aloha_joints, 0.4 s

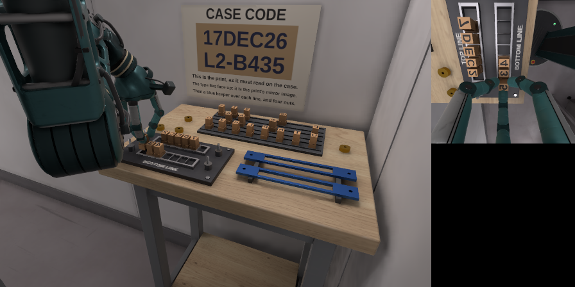R joints -63 -6 123 -40 -99 -122, 266 206 68, 2 -3 -100, -99 14 -2, 17, tips 0 -17 153, 16 9 153, -13 8 152. Torso joints 770. Base. Camera 0 -308 354, 61 62 -50, 70 -71 -1
[-1.103, -0.105, 2.140, -0.693, -1.736, -2.131, 0.11, 0.000, -0.017, 0.153, 0.016, 0.009, 0.153, -0.013, 0.008, 0.152, 0.770, 0.000, 0.000, 0.000]

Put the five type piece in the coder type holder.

[-1.103, -0.124, 2.094, -0.686, -1.685, -2.088, 0.01, 0.001, -0.008, 0.149, 0.006, 0.001, 0.147, -0.007, 0.004, 0.149, 0.770, 0.000, 0.000, 0.000]
